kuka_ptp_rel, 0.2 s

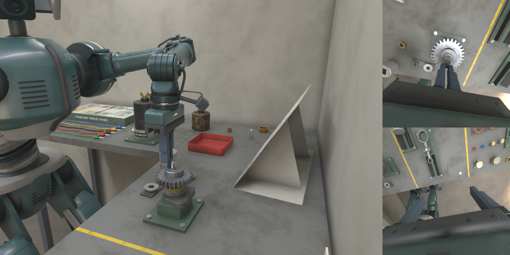R joints 3 123 19 109 -52 98 -153, 330 -368 348, 0 0 -100, 0 -100 0, 110. L joints 101 18 -98 96 100 -85 76, 431 20 151, -1 0 -100, 0 -100 0, 7. Torso joints 354. Base. Camera 709 -505 406, -36 88 -29, 93 38 -1

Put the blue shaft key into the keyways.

R: PTP_REL {A1 0.30, A2 -0.12, A3 -0.07, A4 0.15, A5 -0.01, A6 0.12, A7 0.09}
L: PTP_REL {A1 0.02, A2 -0.01, A3 0.00, A4 0.24, A5 -0.06, A6 0.05, A7 0.25}
L: GRIP(0.0)
